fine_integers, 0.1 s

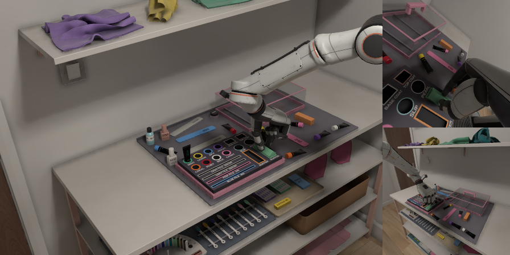R 629 -115 69, 1 1 -100, -39 -92 -2, 0, tips 21 50 175, 23 79 177, 9 62 97, -14 59 87, -30 57 78. Base. Camera 179 1092 931, 45 -72 -52, -86 -51 -5
62944,-11512,6852,-30628,6215,-131,0,2125,4975,17522,2300,7919,17686,908,6239,9692,-1384,5855,8665,-3017,5676,7821,0,0,0

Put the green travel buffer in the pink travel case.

62873,-11492,6377,-30622,6217,-80,0,2125,4875,17522,2300,8019,17687,899,6243,9711,-1384,5855,8565,-2981,5763,7766,1,-3,0
